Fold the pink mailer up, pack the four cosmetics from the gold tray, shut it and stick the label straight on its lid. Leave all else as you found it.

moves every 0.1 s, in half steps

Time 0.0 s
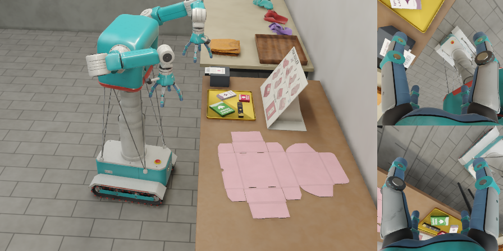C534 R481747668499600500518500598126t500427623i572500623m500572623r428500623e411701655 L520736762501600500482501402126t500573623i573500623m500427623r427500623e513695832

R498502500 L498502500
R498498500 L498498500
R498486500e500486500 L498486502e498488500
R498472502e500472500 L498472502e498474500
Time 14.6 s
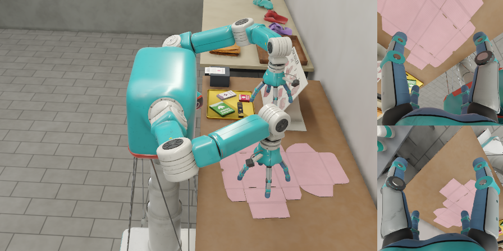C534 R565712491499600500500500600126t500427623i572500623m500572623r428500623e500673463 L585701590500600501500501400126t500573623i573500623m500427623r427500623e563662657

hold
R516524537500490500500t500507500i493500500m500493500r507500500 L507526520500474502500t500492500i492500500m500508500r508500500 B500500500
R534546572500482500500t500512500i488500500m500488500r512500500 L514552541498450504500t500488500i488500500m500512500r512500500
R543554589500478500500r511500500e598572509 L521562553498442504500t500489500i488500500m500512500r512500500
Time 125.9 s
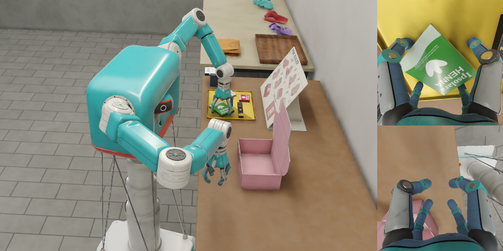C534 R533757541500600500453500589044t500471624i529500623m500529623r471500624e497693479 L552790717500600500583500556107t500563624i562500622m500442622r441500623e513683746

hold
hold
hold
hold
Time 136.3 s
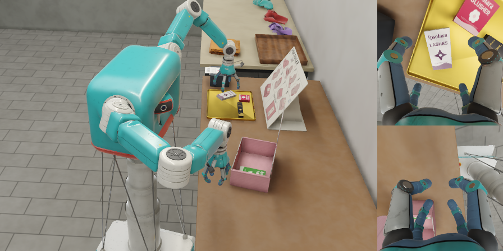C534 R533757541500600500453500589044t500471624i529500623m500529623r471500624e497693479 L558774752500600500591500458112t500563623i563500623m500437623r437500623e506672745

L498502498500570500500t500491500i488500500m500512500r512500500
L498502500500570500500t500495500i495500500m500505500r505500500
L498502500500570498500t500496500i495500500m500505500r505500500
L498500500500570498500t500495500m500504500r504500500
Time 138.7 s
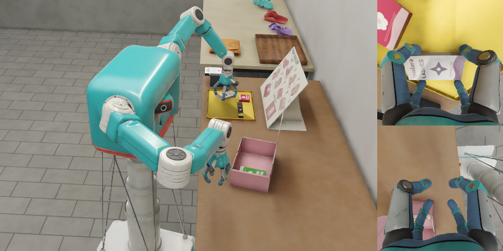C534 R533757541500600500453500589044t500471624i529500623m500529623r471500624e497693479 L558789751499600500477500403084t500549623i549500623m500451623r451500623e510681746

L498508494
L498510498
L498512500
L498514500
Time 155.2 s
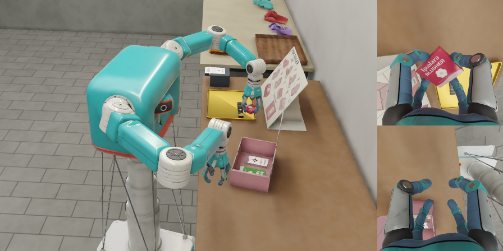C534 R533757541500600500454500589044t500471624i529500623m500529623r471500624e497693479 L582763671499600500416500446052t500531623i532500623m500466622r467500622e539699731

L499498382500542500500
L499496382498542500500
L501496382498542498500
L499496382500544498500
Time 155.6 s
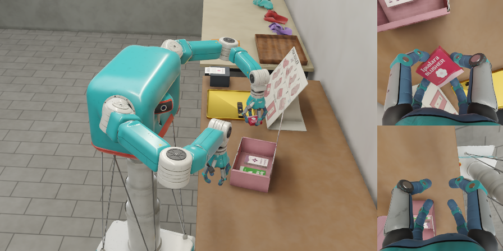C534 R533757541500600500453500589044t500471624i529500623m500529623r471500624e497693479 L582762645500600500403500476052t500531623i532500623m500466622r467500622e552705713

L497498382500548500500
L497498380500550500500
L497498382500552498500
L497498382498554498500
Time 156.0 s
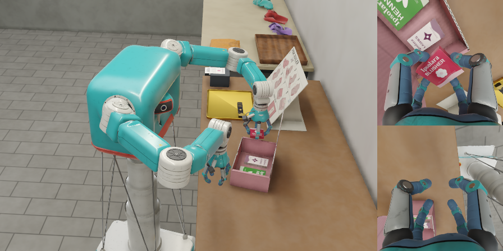C534 R533757541500600500453500589044t500471624i529500623m500529623r471500624e497693479 L582761618500600501401500515052t500531623i532500623m500466622r467500622e561708690

L497498410498542500500
L498498458
L498500492500504498500
hold
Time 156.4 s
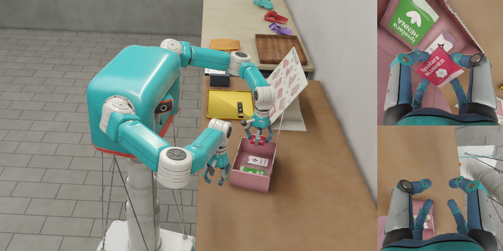C534 R533757541500600500453500589044t500471624i529500623m500529623r471500624e497693479 L582761609500600501404500529052t500531623i532500623m500466622r467500622e563708678

hold
L498542500
L500584502
L500596502
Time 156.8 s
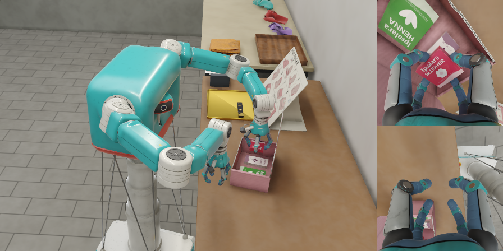C534 R533757541500600500453500589044t500471624i529500623m500529623r471500624e497693479 L582772610500600501404500528052t500531623i532500623m500466622r467500622e562712678

L500586500
L498570500
L498552500
L498528500
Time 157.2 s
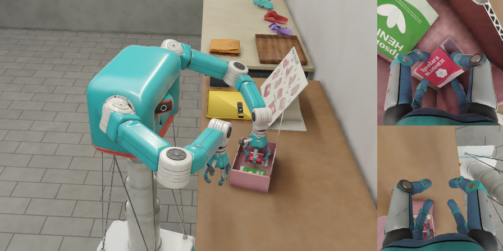C534 R533757541500600500453500589044t500471624i529500623m500529623r471500624e497693479 L582786609500600501404500529052t500531623i532500623m500466622r467500622e560719676

hold
L498500502
hold
Lt500483494i475499491m500525491r524499491
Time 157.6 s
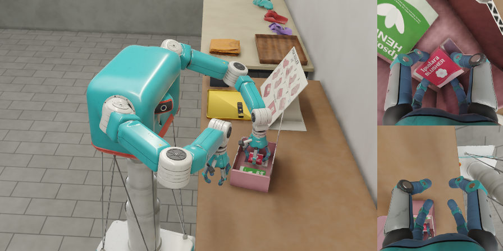C534 R533757541500600500453500589044t500471624i529500623m500529623r471500624e497693479 L582786610500600500404500529052t500531623i532500623m500466622r467500622e560720676

Lt500494498i491500498m500509498r509500498
Lt500501500i501500500m500499500r499500500
Lt500502500i502500500m500498500r498500500
Lt500503500i503500500m500497500r497500500
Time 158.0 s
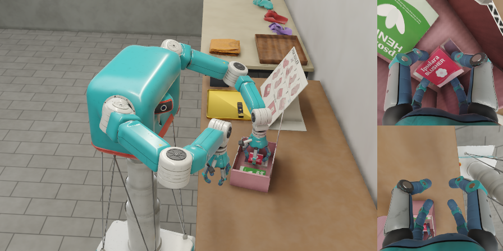C534 R533757541500600500453500589044t500471624i529500623m500529623r471500624e497693479 L582786610500600500404500529056t500534623i535500623m500464623r465500623e560720677

Lt500504500i503500500m500496500r496500500
Lt500507500i506500500m500494500r493500500
Lm500496500r492500500
Lr493500500
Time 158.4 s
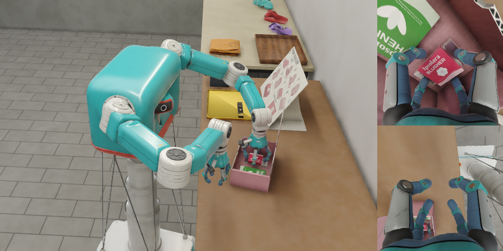C534 R533757541500600500453500589044t500471624i529500623m500529623r471500624e497693479 L582786609500600500404500529067t500540623i540500623m500459623r459500623e560720676

Lt500501500r494500500
hold
hold
L498498500
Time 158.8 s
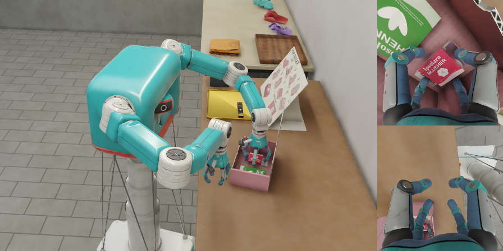C534 R533757541500600500453500589044t500471624i529500623m500529623r471500624e497693479 L582786609500600501404500529068t500541623i541500623m500459623r455500623e560720676

L498484500r500500501
L498462502
L496432502r503500500
L496410508500498500500r504500499
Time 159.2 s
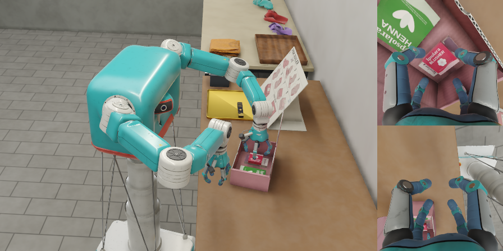C534 R533757541500600500453500589044t500471624i529500623m500529623r471500624e497693479 L582775610500600500404500528068t500541623i541500623m500459623r456500623e561715678

L494416530500492502500
L493436556500486502500r502500500
L493462586500478500500
L492484608500472500500
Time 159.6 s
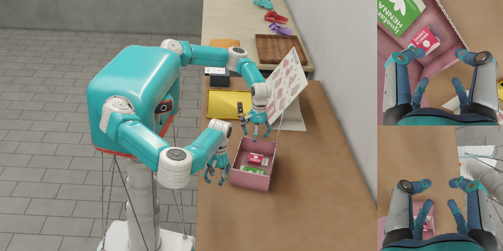C534 R533757541500600500453500589044t500471624i529500623m500529623r471500624e497693479 L581762624500600500401500515068t500541623i541500623m500459623r459500623e561708690

L493494618500468500500
L493500620500468502500
L493504618500468502500
L493506618502468500500
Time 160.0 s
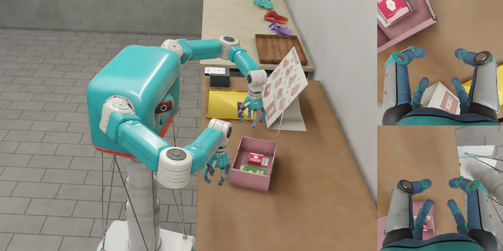C534 R533757541500600500453500589044t500471624i529500623m500529623r471500624e497693479 L579762650500600500400500491068t500541623i541500623m500459623r459500623e552704714

L493508618502468500500
L493510618500468500500
L493508618500468500500
L493508618500468500500
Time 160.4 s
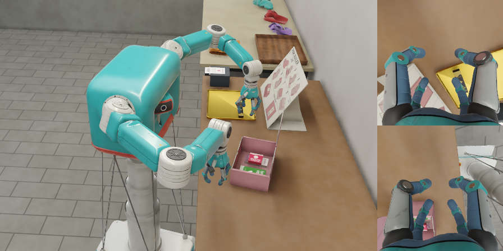C534 R533757541500600500453500589044t500471624i529500623m500529623r471500624e497693479 L578764676500600500406500467068t500541623i541500623m500459623r459500623e538697732

L495510618500468500500
L495514618500468500500
L494522616500468500500
L494530614500470500500
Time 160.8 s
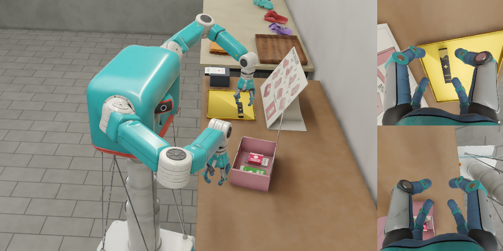C534 R533757541500600500453500589044t500471624i529500623m500529623r471500624e497693479 L576767702500600500417500445068t500541623i541500623m500459623r459500623e524689741

L494540610500470500500
L496544602500472500500
L496528564500484500500
hold
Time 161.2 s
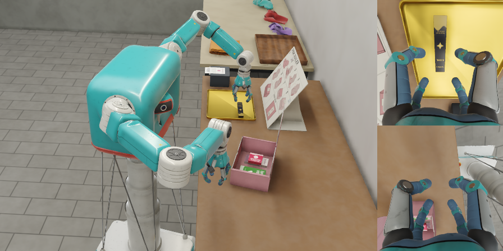C534 R533757541500600500453500589044t500471624i529500623m500529623r471500624e497693479 L576774720500600500426500433068t500541623i541500623m500459623r459500623e518686744

L498502500
hold
hold
hold
L500502498
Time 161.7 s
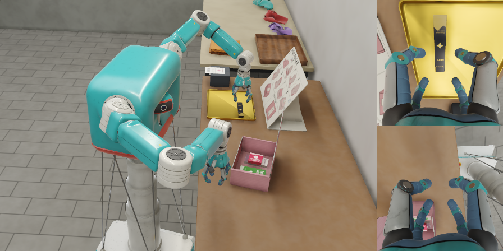C534 R533757541500600500453500589044t500471624i529500623m500529623r471500624e497693479 L576774719500600500426500433068t500541623i541500623m500459623r459500623e518686744

hold
hold
hold
L498524496t500495500i495500500m500505500r505500500
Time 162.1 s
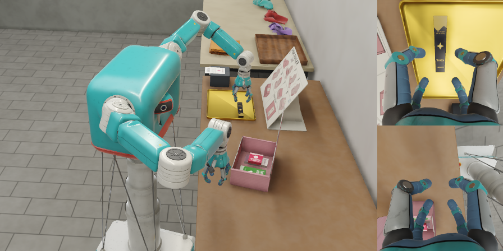C534 R533757541500600500453500589044t500471624i529500623m500529623r471500624e497693479 L576774719500600500426500433068t500541623i541500623m500459623r459500623e518686744

L496548494
L496550496t500495500i495500500r505500500
L498542498t500499500i499500500m500501500r502500500
L498538498t500491498i487500497m500513497r513500497
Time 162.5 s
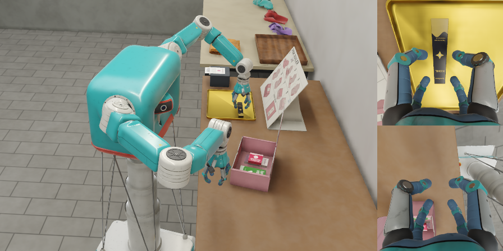C534 R533757541500600500453500589044t500471624i529500623m500529623r471500624e497693479 L575784718500600500426500433059t500536623i536500623m500463623r463500623e520692744

L498536498t500498500i498500500m500503500r503500500
L498534500t500491498i487500497m500513497r513500497
L498528500t500503501i504500501m500496502r496500501
L498518500
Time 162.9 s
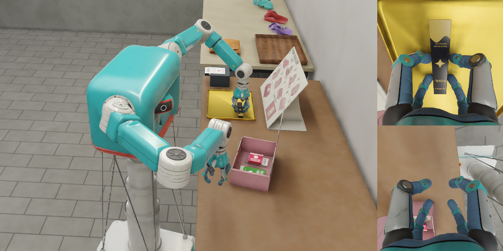C534 R533757541500600500453500589044t500471624i529500623m500529623r471500624e497693479 L575790718500600500426500433044t500530622i529500622m500472621r472500621e521696743

hold
Lt500505501i505500501m500493502r493500502
Lt500504501m500493502r493500502
Lt500498501i498500501m500500502r500500502
Li496500500m500502501r502500501
Lt500496500i496500500m500503501r503500501
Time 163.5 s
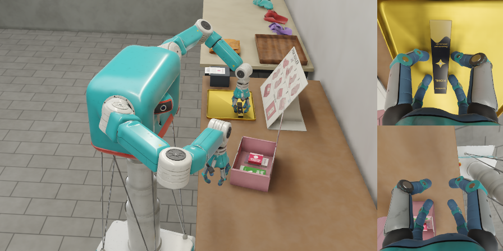C534 R533757541500600500453500589044t500471624i529500623m500529623r471500624e497693479 L575790718500600500426500433049t500532623i532500623m500470623r470500623e522696743

Lt500495500i495500500m500505500r504500501
Lt500494499i496500500
Lt500495500i496500500m500505500r504500500
Lt500495500i495500500m500504500r504500500
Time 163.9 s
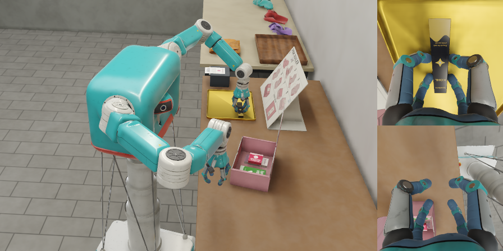C534 R533757541500600500453500589044t500471624i529500623m500529623r471500624e497693479 L575790718500600501426500433040t500527623i527500623m500474623r472500623e522696743

Lt500500501m500502500r504500500
Li499500500m500501500r499500500
Lt500491496i488500495m500512495r511500496
Lt500483492i476500489m500524489r523500490
Lt500477488i469500482m500531482r531500483
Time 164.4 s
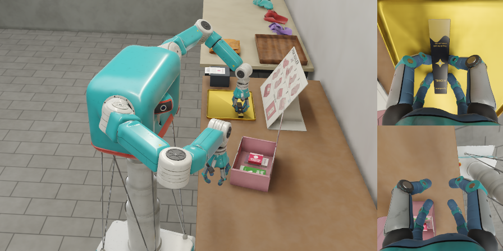C534 R533757541500600500453500589044t500471624i529500623m500529623r471500624e497693479 L575790718500600500426500433033t500524622i524500622m500477622r475500622e522696743

L500506500i471500484m500528485r529500485
L500484502t500480490
L498456502
L498422500
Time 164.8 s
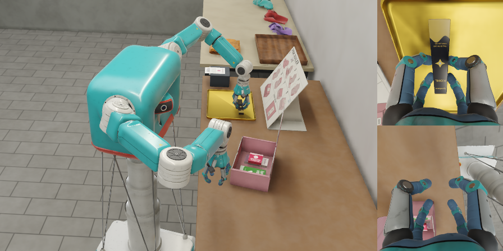C534 R533757541500600500453500589044t500471624i529500623m500529623r471500624e497693479 L575783718500600500426500433032t500523622i523500622m500477622r476500622e520693744

L498404494500502500500
L499410474500508500500
L499430448500512500500
L501458416500520500500
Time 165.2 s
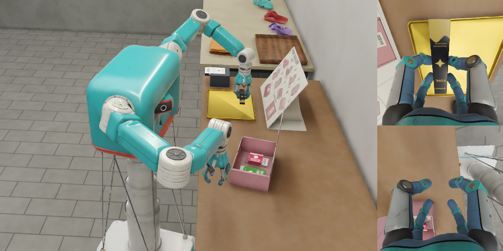C534 R533757541500600500453500589044t500471624i529500623m500529623r471500624e497693479 L575765710500600500422500438032t500523622i523500622m500477622r476500622e518684744

L500482390500526502500
L499494376500528502500e560546471
L501494374500530500500e566544462
L501494376500530500500
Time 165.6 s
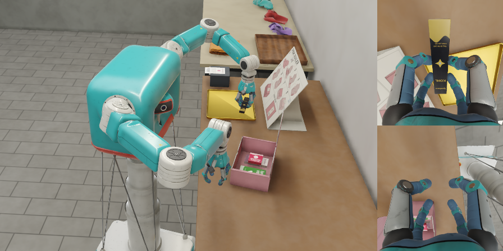C534 R533757541500600500453500589044t500471624i529500623m500529623r471500624e497693479 L576763683500600500410500457032t500523622i523500622m500477622r476500622e530693738

L499496376500530500500
L499496376500530500500
L499496376500530500500
L499496376498528500500
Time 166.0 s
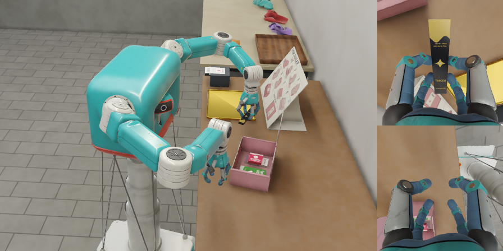C534 R533757541500600500453500589044t500471624i529500623m500529623r471500624e497693479 L577762655499600500402500478032t500523622i523500622m500477622r476500622e546703723

L499496376498528500500
L501496376500530498500
L499498374500532498500
L499498374500532500500
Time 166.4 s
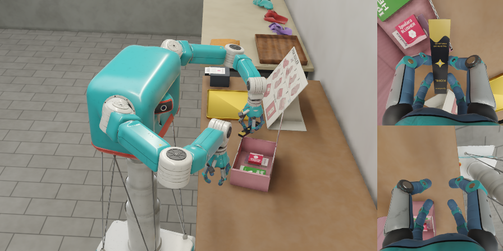C534 R533757541500600500453500589044t500471624i529500623m500529623r471500624e497693479 L577762627500600501400500501032t500523622i523500622m500477622r476500622e558708700

L499500376498532500500
L499500376498532498500
L499498376500532498500
L499498376500532500500
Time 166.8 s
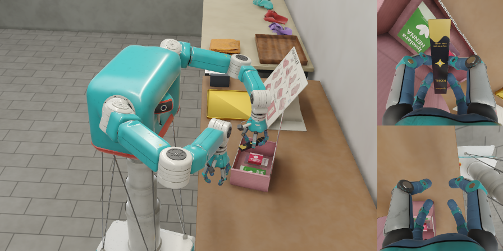C534 R533757541500600500453500589044t500471624i529500623m500529623r471500624e497693479 L578761600500600501403499526032t500523622i523500622m500477622r476500622e563709673

L498500386498530500500
L498500430498518498500
L499500478498506498500
hold
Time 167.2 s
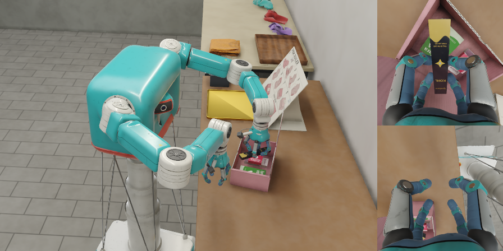C534 R533757541500600500453500589044t500471624i529500623m500529623r471500624e497693479 L578761587500600500407500537032t500523622i523500622m500477622r476500622e561707657

hold
L498502500500500500500
hold
L498518504
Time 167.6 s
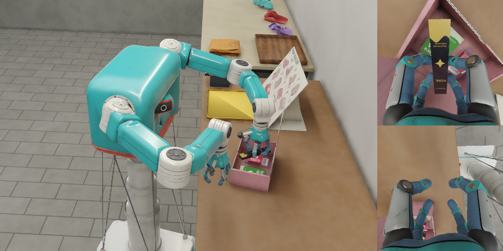C534 R533757541500600500453500589044t500471624i529500623m500529623r471500624e497693479 L578761587500600500407500537032t500523622i523500622m500477622r476500622e561707657

L500548506
L500570506
L500576504
L500570502
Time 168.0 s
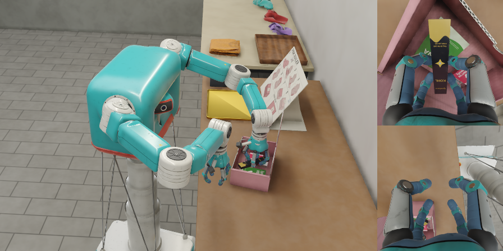C534 R533757541500600500453500589044t500471624i529500623m500529623r471500624e497693479 L578776588500600500407500537032t500523622i523500622m500477622r476500622e560714657

L498564502
L498552500
L498542502
L500526500
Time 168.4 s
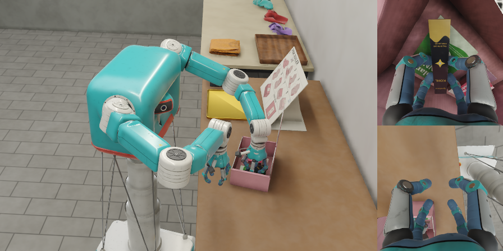C534 R533757541500600500453500589044t500471624i529500623m500529623r471500624e497693479 L578786588500600500407500537032t500523622i523500622m500477622r476500622e558719656

L498512500
hold
hold
hold
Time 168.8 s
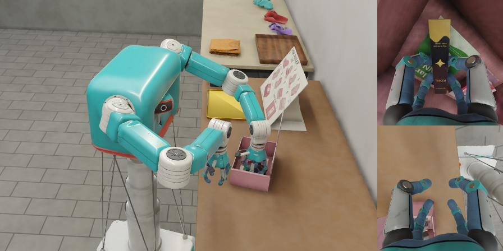C534 R533757541500600500453500589044t500471624i529500623m500529623r471500624e497693479 L578787588500600500407500537032t500523622i523500622m500477622r476500622e558720656

hold
hold
L500500502
hold
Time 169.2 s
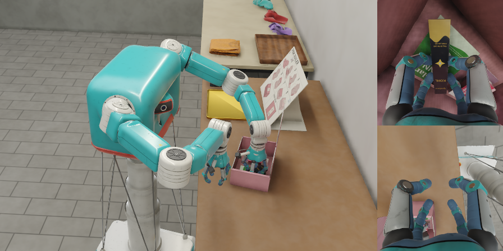C534 R533757541500600500453500589044t500471624i529500623m500529623r471500624e497693479 L578787588500600500407500537032t500523622i523500622m500477622r476500622e558720656

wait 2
Lt500490496i485500494m500515494r515500494
Lt500500499i499500500m500501500r501500500
Lt500501500i501500500m500499500r499500500
Lt500502500i502500500m500497500r498500500
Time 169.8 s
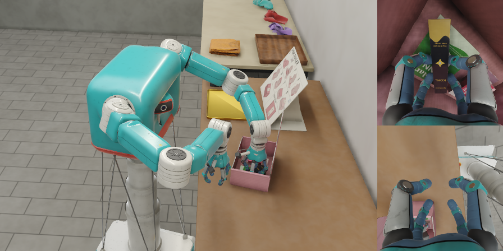C534 R533757541500600500453500589044t500471624i529500623m500529623r471500624e497693479 L578787588500600500407500537036t500525622i525500623m500476623r474500622e558720656

Lt500503500i503500500m500497500r497500500
Lt500505500i505500500m500494500r495500500
Lt500506500i507500500m500493500r494500500
Lt500505501r495500501
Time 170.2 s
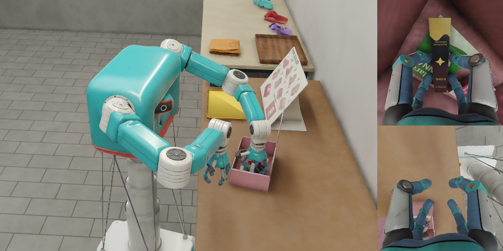C534 R533757541500600500453500589044t500471624i529500623m500529623r471500624e497693479 L578787588500600500407500537046t500530622i529500623m500471622r470500622e558720656

Li503500501m500497501r498500501
Lt500501501
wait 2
L498500500
hold
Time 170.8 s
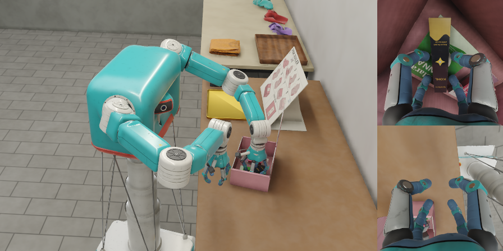C534 R533757541500600500453500589044t500471624i529500623m500529623r471500624e497693479 L578787588500600500407500537052t500533623i533500624m500468623r468500623e558720656

L498488502
L496470502
L492436504
L484398507e519452519
